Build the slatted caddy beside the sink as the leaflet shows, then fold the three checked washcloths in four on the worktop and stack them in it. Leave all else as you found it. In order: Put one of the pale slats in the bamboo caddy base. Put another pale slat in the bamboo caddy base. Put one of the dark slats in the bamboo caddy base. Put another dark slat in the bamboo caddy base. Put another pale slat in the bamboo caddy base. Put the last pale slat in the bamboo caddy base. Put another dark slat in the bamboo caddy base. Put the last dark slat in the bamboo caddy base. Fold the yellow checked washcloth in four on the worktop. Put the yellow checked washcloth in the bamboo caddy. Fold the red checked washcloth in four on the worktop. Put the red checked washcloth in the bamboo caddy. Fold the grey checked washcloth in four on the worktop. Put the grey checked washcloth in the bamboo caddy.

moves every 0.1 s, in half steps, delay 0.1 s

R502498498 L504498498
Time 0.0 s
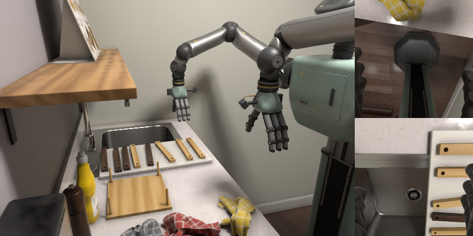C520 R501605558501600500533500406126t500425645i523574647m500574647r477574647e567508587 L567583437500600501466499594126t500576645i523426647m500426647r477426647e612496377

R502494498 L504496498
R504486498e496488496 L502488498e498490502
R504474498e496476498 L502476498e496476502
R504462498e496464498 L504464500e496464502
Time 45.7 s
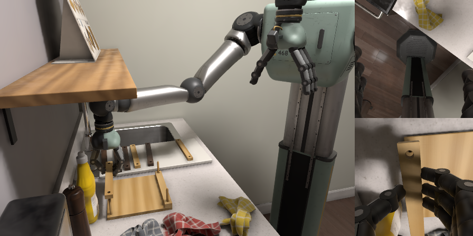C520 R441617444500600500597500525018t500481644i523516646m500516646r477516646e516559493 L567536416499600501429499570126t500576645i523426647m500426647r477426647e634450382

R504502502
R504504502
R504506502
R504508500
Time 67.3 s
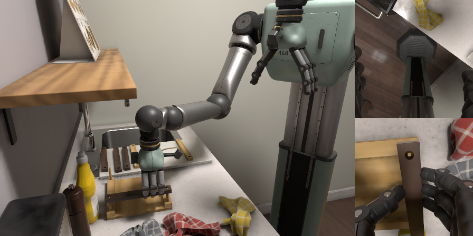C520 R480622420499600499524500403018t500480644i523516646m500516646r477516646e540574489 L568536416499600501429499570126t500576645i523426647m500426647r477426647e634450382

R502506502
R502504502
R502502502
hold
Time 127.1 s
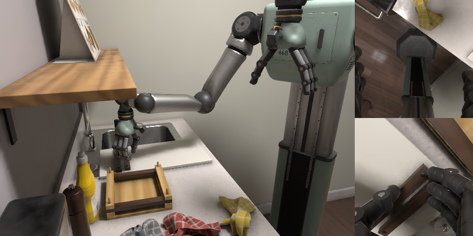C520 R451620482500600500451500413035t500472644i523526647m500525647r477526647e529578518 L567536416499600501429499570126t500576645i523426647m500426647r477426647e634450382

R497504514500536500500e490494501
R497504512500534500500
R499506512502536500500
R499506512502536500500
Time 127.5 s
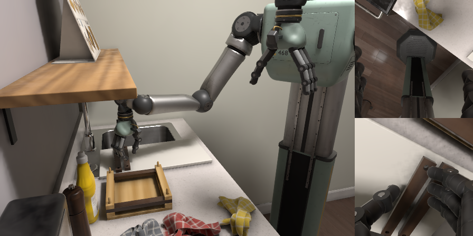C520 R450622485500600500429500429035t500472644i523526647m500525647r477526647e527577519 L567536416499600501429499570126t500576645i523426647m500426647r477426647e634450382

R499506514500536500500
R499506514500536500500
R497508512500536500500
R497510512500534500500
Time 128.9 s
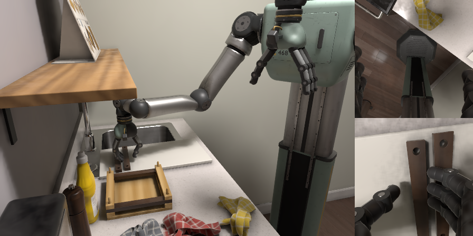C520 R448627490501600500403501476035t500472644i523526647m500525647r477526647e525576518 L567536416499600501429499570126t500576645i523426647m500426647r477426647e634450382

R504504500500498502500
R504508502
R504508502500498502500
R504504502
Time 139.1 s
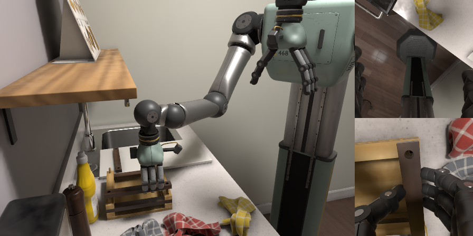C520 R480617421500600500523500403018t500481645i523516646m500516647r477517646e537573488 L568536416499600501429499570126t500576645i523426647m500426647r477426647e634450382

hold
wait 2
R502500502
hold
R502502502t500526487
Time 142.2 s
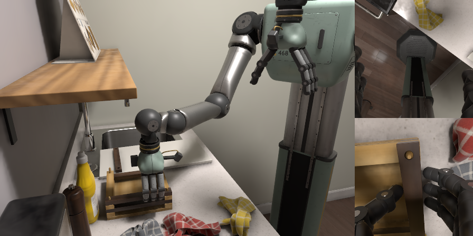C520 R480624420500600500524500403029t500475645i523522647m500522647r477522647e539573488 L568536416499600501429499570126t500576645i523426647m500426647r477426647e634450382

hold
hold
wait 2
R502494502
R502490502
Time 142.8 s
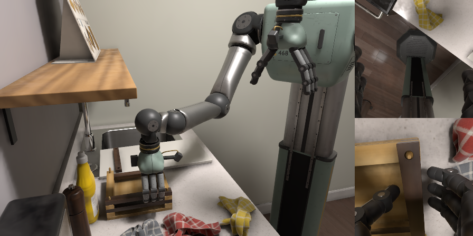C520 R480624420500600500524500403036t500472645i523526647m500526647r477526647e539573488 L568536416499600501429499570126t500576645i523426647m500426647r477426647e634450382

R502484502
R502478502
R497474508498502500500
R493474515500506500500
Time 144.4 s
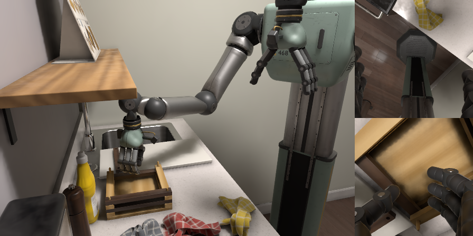C520 R462617449500600499466499406036t500472645i523526647m500526647r477526647e529575503 L567536416499600501429499570126t500576645i523426647m500426647r477426647e634450382

R475500550500536500500
R475500552500536500500
R477502550500536498500
R475502552500538500500
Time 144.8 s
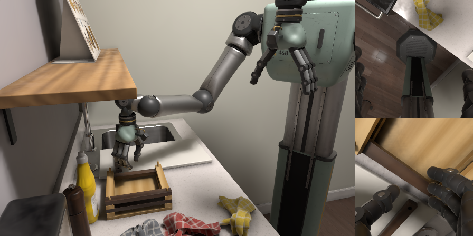C520 R456617460500600499442499419036t500472645i523526647m500526647r477526647e527575508 L567536416499600501429499570126t500576645i523426647m500426647r477426647e634450382

R473504550502536500500e479488512
R471508550502536500500
R470512548500534500500
R468518545500534500500
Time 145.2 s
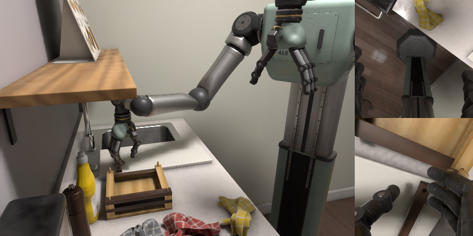C520 R450619471500600500422500438036t500472645i523526647m500526647r477526647e523573511 L567536416499600501429499570126t500576645i523426647m500426647r477426647e634450382

R464522545500536500500
R462522543500534500500
R466522539500530500500
R473520534502526502500
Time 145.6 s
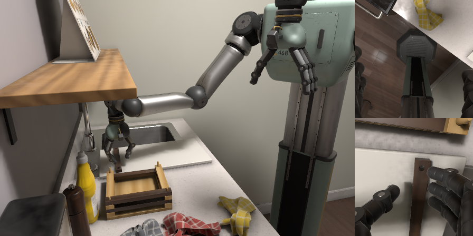C520 R441624481501600499408500460036t500472645i523526647m500526647r477526647e521571509 L567536416499600501429499570126t500576645i523426647m500426647r477426647e634450382

R484514525502518502500
R491506515500512500500
R497502508
R502498502
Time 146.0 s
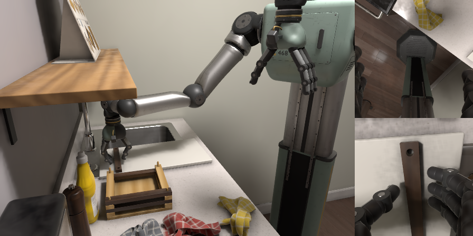C520 R437627485501600499404500472036t500472645i523526647m500526647r477526647e518568507 L567536416499600500429499570126t500576645i523426647m500426647r477426647e634450382

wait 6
R504496500
hold
hold
R502496500
R502498500
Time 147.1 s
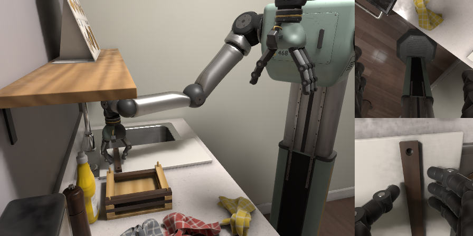C520 R437627485500600499404500471036t500472645i523526647m500526647r477526647e518568507 L567536416499600501429499570126t500576645i523426647m500426647r477426647e634450382

R504500500
R504506500
R504510502502500502500
R504512502
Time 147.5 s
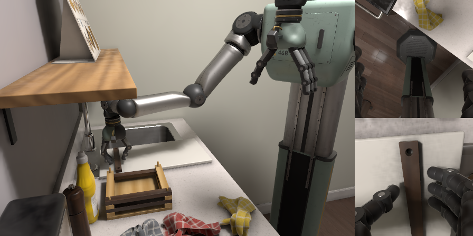C520 R437628485500600500404500472036t500472645i523526647m500526647r477526647e519568507 L567536416499600501429499570126t500576645i523426647m500426647r477426647e634450382

R506512503
R504510500
R504508500
R504504500
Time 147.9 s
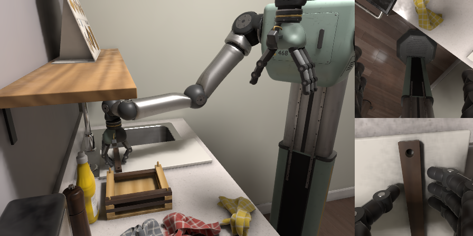C520 R437631486500600500404500471036t500472645i523526647m500526647r477526647e519569506 L567536416499600501429499570126t500576645i523426647m500426647r477426647e634450382

hold
hold
hold
Rt500503500i500496500m500496500r500496500
Rt500504500i500495500m500494500r500494500
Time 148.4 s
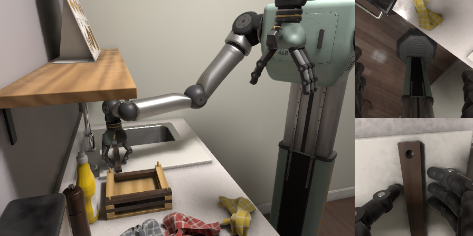C520 R438632485500600500404500471036t500472645i523526647m500526647r477526647e520569505 L567536416499600501429499570126t500576645i523426647m500426647r477426647e634450382

Rt500504500i500495500
Rt500504500i500495500m500494500r500494500
Rt500504501i500495500m500494500r500494500
Rt500504501i500495500m500494500r500494500
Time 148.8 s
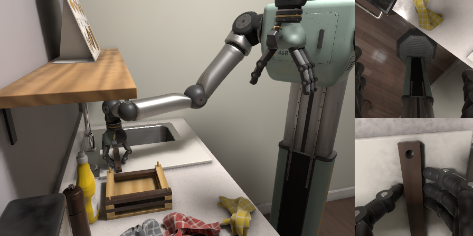C520 R438632485500600500404500471025t500477645i523520647m500519647r477519647e520569505 L567536416499600501429499570126t500576645i523426647m500426647r477426647e634450382

Rt500505500i500495500m500494500r500494500
Rt500500499i500495500m500499500r500499500
Rt500507498i500497499m500496499r500496499
Rt500518493i500493497m500491496r500491496
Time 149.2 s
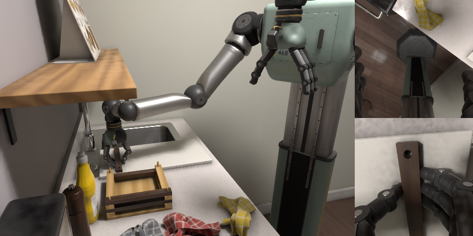C520 R438632486499600500404500471021t500477645i523516647m500516647r477516647e520569505 L567536416499600501429499570126t500576645i523426647m500426647r477426647e634450382

Rt500528488i500488495m500486494r500486494
Rt500529485i500486494m500484493r500484493
Rt500529486
hold
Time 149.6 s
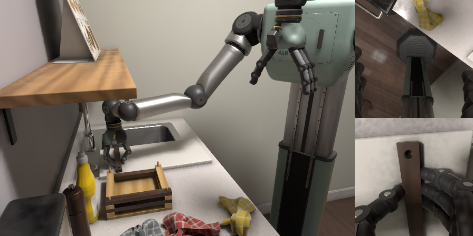C520 R438632486500600500404500471018t500480645i523516647m500515647r477515647e520569505 L567536416499600501429499570126t500576645i523426647m500426647r477426647e634450382

Rt500528487
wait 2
R502494500
R502488500
R504482502
R504478502
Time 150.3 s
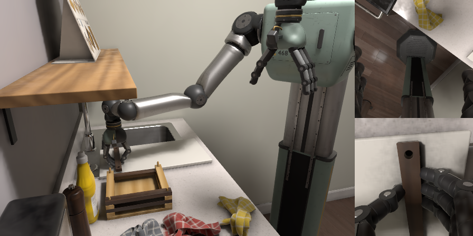C520 R437631485500600500404500471018t500480645i523516646m500515647r477515647e520569506 L567536416499600501429499570126t500576645i523426647m500426647r477426647e634450382

R506474501500496500500
R508474501500492500500
R512476499500486500500
R516476497500480500500
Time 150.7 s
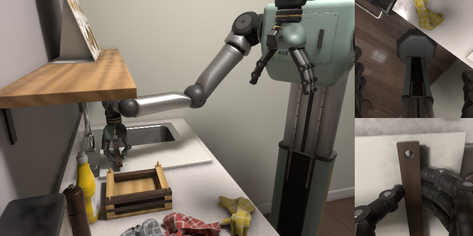C520 R438626486500600500405500468018t500480645i523516646m500515647r477515647e519569509 L567536416499600501429499570126t500576645i523426647m500426647r477426647e634450382

R522478496500472502500
R524482498500466502500
R524482496500466500500
R524482496500466500500
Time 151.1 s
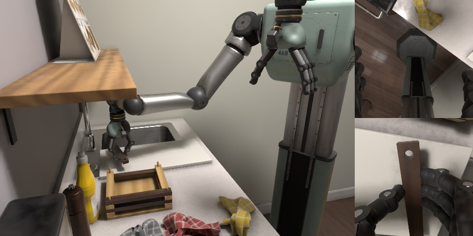C520 R443622485499600500416499445018t500480645i523516646m500515647r477515647e522573515 L567536416499600501429499570126t500576645i523426647m500426647r477426647e634450382

R526482496500464500500
R524482496500464500500e507506515
R524482496500466500500e505506512
R524484496500466500500e509508511
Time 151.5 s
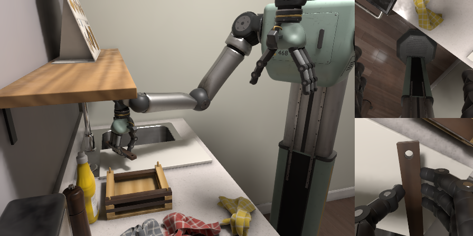C520 R447619484498600500431499427018t500480645i523516646m500515647r477515647e524575518 L567536416499600501429499570126t500576645i523426647m500426647r477426647e634450382

R527486494500464502500e511508509
R527488492500466502500e512508505
R527492490500466500500
R525494486500466500500
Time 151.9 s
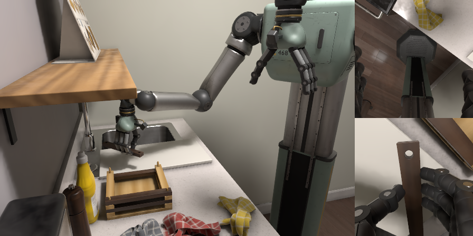C520 R452617482498600499453498412018t500480645i523516646m500515647r477515647e527578521 L567536416499600501429499570126t500576645i523426647m500426647r477426647e634450382

R525496486500464500500
R527496484502464500500
R527498484502466500500
R527496486500466502500
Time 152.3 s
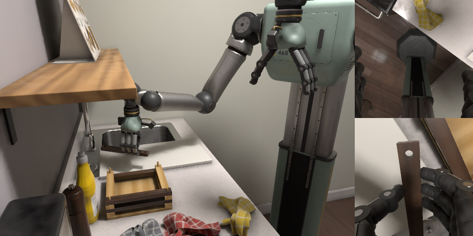C520 R457616479498600500478499402018t500480645i523516646m500515647r477515647e531580522 L567536416500600501429499570126t500576645i523426647m500426647r477426647e634450382

R527496486500466502500
R527496486500466500500t500527487i500485493m500484493
R525498484500466500500
R524498484500468502500i500485494m500482492r500490496
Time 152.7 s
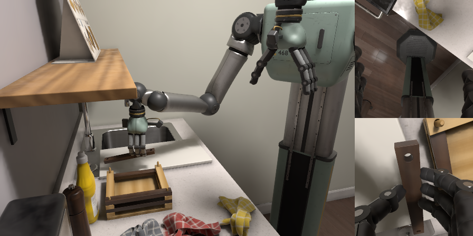C520 R463616476498600499504499400017t500481644i523515646m500516647r477512646e535582522 L567536416499600501429499570126t500576645i523426647m500426647r477426647e634450382

R524498484500472500500
R522498484500478500500
R516500481500486500500
R512500483502494498500
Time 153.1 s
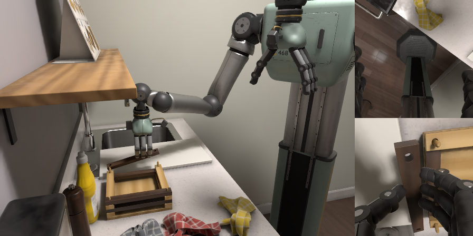C520 R467616472498600499523499403017t500481644i523515646m500515647r477513646e538583521 L567536416499600501429499570126t500576645i523426647m500426647r477426647e634450382

R509500489
R505500492500498500500
hold
hold
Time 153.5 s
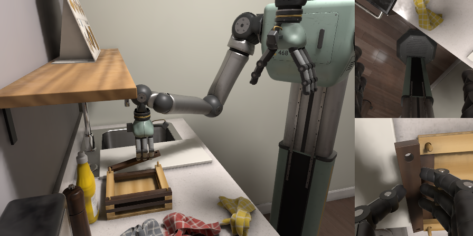C520 R468617470499600500525500403017t500481644i523516646m500515647r477512646e538583519 L567537416499600501429499570126t500576645i523426647m500426647r477426647e634450382

hold
R502498504
R501498508
R499496512
R496496518
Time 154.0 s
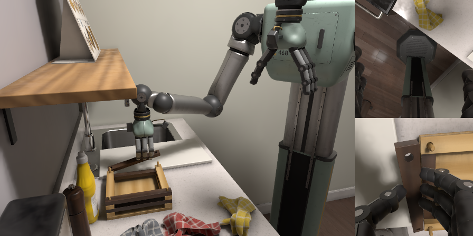C520 R468617471499600499525500403017t500481644i523516646m500515647r477513646e538583519 L567536416499600501429499570126t500576645i523426647m500426647r477426647e634450382

R496498522
R496500526e495500512
R494500528498500502500
R494502528496500504500
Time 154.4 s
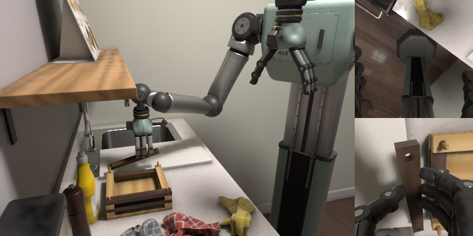C520 R466617475498600499525500403017t500481644i523516646m500515647r477513646e538584522 L567537416499600501429499570126t500576645i523426647m500426647r477426647e634450382

R496506528493502505500
R498508528493502505500
R497508530491502507500
R497508530491502507500t500525488i500484493r500489495
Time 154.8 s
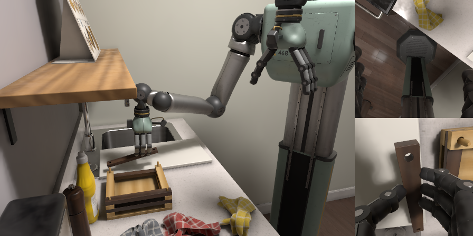C520 R464618481495600494524496403017t500481644i523516646m500515647r477513646e542585523 L567536416499600501429499570126t500576645i523426647m500426647r477426647e634450382

R498508528491502507500
R498510526491502507500
R496512524491502507500
R496512520491500507500
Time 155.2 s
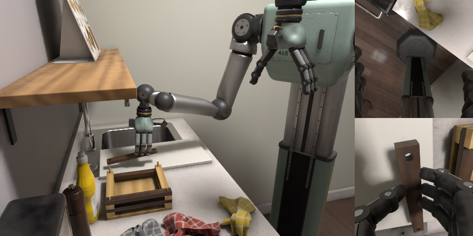C520 R463621487490599487523490403017t500481644i523516646m500515646r477513646e548588523 L567536416499600501429499570126t500576645i523426647m500426647r477426647e634450382

R499514516491500507500
R501516514493502507500
R501516514493502507500
R499516512493502507500
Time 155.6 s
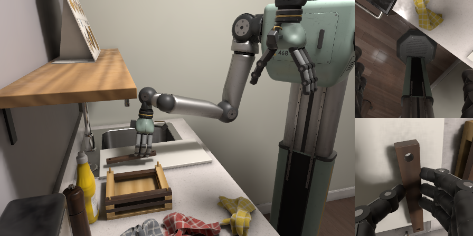C520 R462625490485597481523485404016t500481644i523516646m500515646r477513646e554589518 L567536416499600501429499570126t500576645i523426647m500426647r477426647e634450382

R499516508495502506500
R501514506496500504500
R502512504498500502500
R502510502
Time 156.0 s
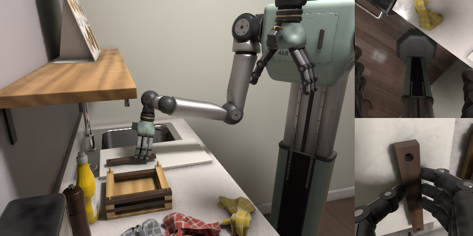C520 R462628492482596477524481405016t500481644i523516646m500515646r477513646e559589512 L567536416499600501429499570126t500576645i523426647m500426647r477426647e634450382

R502508502
R504506500
R504504500
hold
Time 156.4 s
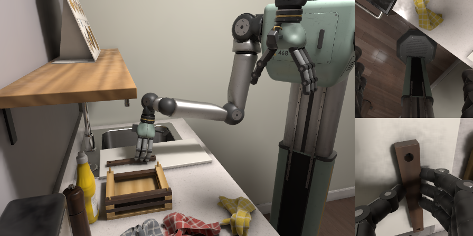C520 R462630492482596477523482404016t500481644i523516646m500515646r477513646e560589511 L567536416499600501429499570126t500576645i523426647m500426647r477426647e634450382

hold
Rt500525489i500483493r500489496
hold
hold
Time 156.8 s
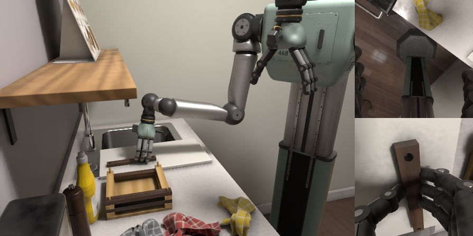C520 R462630492481596477523482404013t500483644i523516646m500514646r477507644e560589511 L567536416499600501429499570126t500576645i523426647m500426647r477426647e634450382

R502500500t500511496i500491496m500492497r500501500
Rt500497501i500499500m500501500r500509504
Rt500496501i500499500r500510504
Ri500500499m500501500r500507502
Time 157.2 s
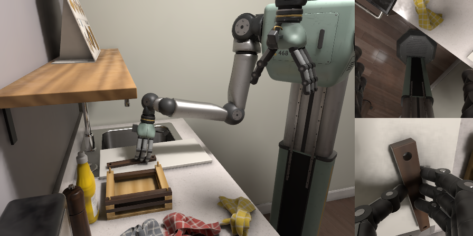C520 R462630492481596477523482404015t500481644i523517647m500514646r477510646e559589511 L568536416499600501429499570126t500576645i523426647m500426647r477426647e634450382

Rt500498499i500500499m500502500r500505500
Rt500498500i500501500m500503501
Rt500494500i500505500m500508501r500506500
Rt500490501i500511500m500515501r500512501
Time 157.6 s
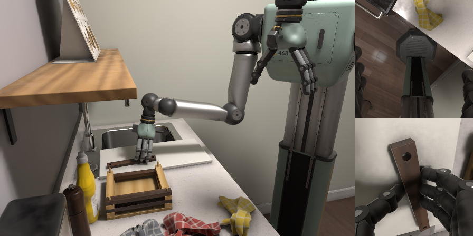C520 R462630492482596477523482404018t500479644i523518647m500515646r477515646e559589511 L567536416499600501429499570126t500576645i523426647m500426647r477426647e634450382

Ri500510500m500517501r500512501
Rt500495500i500506500m500509500
Rt500498500m500501500
Rr500502500
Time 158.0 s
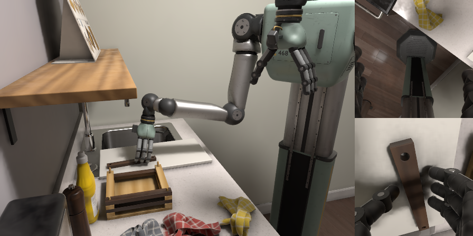C520 R462631492482596477523482404042t500471645i523528647m500530647r477526647e560589510 L567536416499600501429499570126t500576645i523426647m500426647r477426647e634450382

hold
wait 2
R502498500502500498500
R500498500507500495500
R500498500509498493500
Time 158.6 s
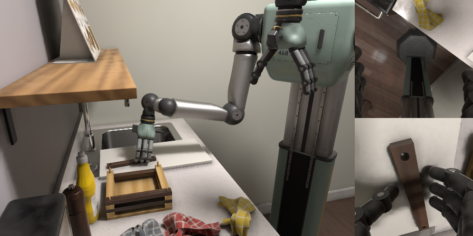C520 R462631492483596479523483404040t500471645i523528647m500528647r477528647e558589513 L568536416499600501429499570126t500576645i523426647m500426647r477426647e634450382

R500498500509498493500
R498498500511498491500
R500498500511498491500
R500498498511500491500
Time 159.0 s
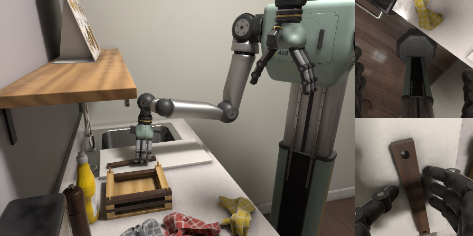C520 R461631492488598485523488403040t500471645i523528647m500528647r477528647e553589518 L567536416499600501429499570126t500576645i523426647m500426647r477426647e634450382

R500498498511500491500
R500498500513498491500
R500498500511498491500
R500498500509500493500
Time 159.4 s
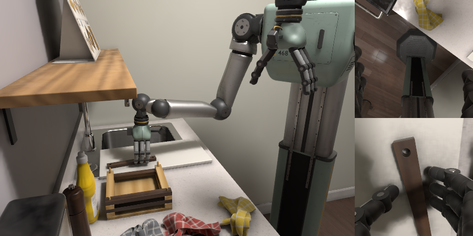C520 R461631492495600494524496403040t500471645i523528647m500528647r477528647e547587522 L567536416499600501429499570126t500576645i523426647m500426647r477426647e634450382

R502498500507500495500
hold
hold
R502498498500496498500
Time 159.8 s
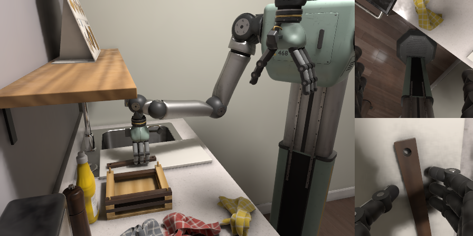C520 R461631492499600499524500403040t500471645i523528647m500528647r477528647e543586524 L567536416499600501429499570126t500576645i523426647m500426647r477426647e634450382

R502500498500494498500
R500502498500490500500
R500504498500488500500
R500504498500488500500
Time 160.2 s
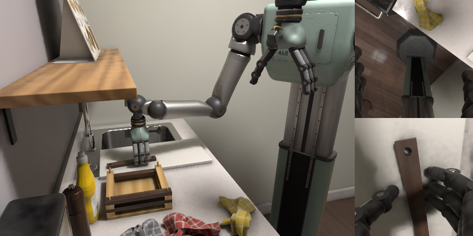C520 R461632491500600500528499404040t500471645i523528647m500528647r477528647e543586523 L567536416499600501429499570126t500576645i523426647m500426647r477426647e634450382

R502502500502492500500
hold
hold
hold
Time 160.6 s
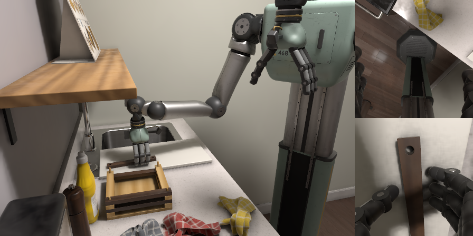C520 R461632491500600500534500406040t500471645i523528647m500528647r477528647e542586523 L567536416499600501429499570126t500576645i523426647m500426647r477426647e634450382

hold
hold
R502500498
hold
Rr500501500
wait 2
Rt500503500i500497500m500496500r500497500
Rt500505500i500495500m500495500r500495500
Rm500495500
Rt500505500i500495500m500495500r500495500
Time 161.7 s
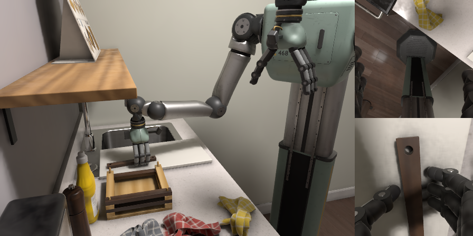C520 R461632491500600500534500406033t500473645i523525647m500524647r477525646e542586522 L567536416499600501429499570126t500576645i523426647m500426647r477426647e634450382

Rt500505500i500495500m500495500r500495500
Rt500505500i500495500m500495500r500495500
Rt500505500i500495500m500495500r500495500
Rt500505500i500495500m500495500r500495500
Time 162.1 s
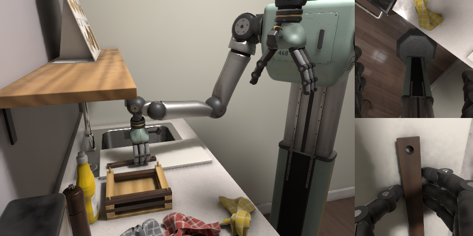C520 R461632491500600500534500406023t500478645i523519647m500519647r477519646e542586522 L567536416499600501429499570126t500576645i523426647m500426647r477426647e634450382

Rt500499500i500495500m500495500r500495500
Rt500505498i500498499m500497499r500498499
Rt500516494i500493497m500493497r500493497
Rt500527488i500489495m500489495r500489495
Rt500528487i500487495m500487495r500487495
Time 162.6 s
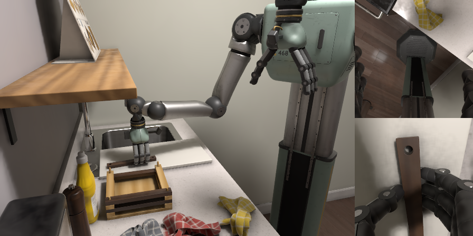C520 R461632491500600501534500406019t500480645i523517646m500516646r477516646e542586523 L567536416499600501429499570126t500576645i523426647m500426647r477426647e634450382

Rt500527487i500486495m500486495r500486495
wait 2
R504496502
R504492502
R502486500
